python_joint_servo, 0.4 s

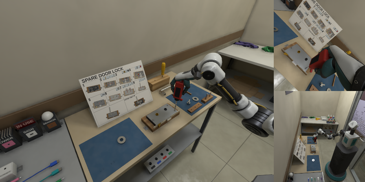R joints 27 36 111 37 -94 13, 518 -366 997, 2 4 -100, 100 1 2, 35, tips 11 22 124, 24 71 126, 8 73 126, -10 43 56, -22 42 50. Torso joints 338. Base. Camera 316 220 1452, 52 -60 -61, -77 -64 -3
arm.servo_j([0.473, 0.631, 1.942, 0.648, -1.632, 0.232])
arm.gripper.move(0.035)
arm.move_thumb(0.011, 0.022, 0.124)
arm.move_index(0.024, 0.071, 0.126)
arm.move_middle(0.008, 0.073, 0.126)
arm.move_ring(-0.010, 0.043, 0.056)
arm.move_little(-0.022, 0.042, 0.050)
torso.move(0.338)
base.move(0.000, 0.000, 0.000)

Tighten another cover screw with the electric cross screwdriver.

arm.servo_j([0.466, 0.626, 1.938, 0.636, -1.632, 0.231])
arm.gripper.move(0.020)
arm.move_thumb(0.020, 0.066, 0.105)
arm.move_index(0.021, 0.048, 0.118)
arm.move_middle(0.005, 0.046, 0.114)
arm.move_little(-0.021, 0.041, 0.051)
